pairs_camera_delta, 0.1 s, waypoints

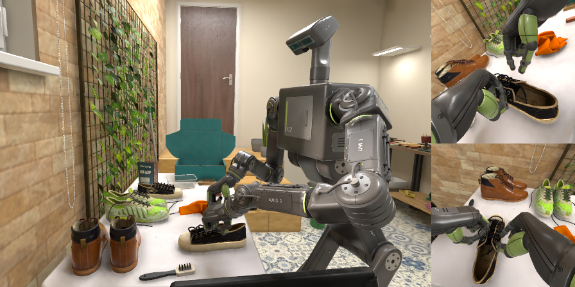R 9 242 937, 1 92 -40, -100 3 4, 4, tips 15 33 124, 16 60 125, 6 44 74, -10 40 66, -22 39 59. L 3 293 875, -4 91 41, 85 25 -46, 0, tips 17 -40 106, 19 -52 108, 7 -45 63, -10 -43 56, -22 -42 51. Base. Camera 467, 2 -99 -13

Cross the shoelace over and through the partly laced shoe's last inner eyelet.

R: position x=+15 y=+10 z=-18 rotation rx=+7.6 ry=+2.7 rz=-3.0 grip=-1 thumb thumb_x=+0 thumb_y=+0 thumb_z=+0 index index_x=+0 index_y=+0 index_z=+0 middle middle_x=+0 middle_y=+0 middle_z=-1 ring ring_x=+0 ring_y=+0 ring_z=+0 little little_x=+1 little_y=+0 little_z=+0 | L: position x=+0 y=+0 z=-1 rotation rx=-0.5 ry=+0.6 rz=+0.1 thumb thumb_x=+1 thumb_y=-9 thumb_z=-5 index index_x=+2 index_y=+9 index_z=-5 middle middle_x=+0 middle_y=+0 middle_z=+0 ring ring_x=-1 ring_y=+0 ring_z=-1 little little_x=+1 little_y=+1 little_z=+1 | base forward=-1 left=+0 turn_left=+0.0
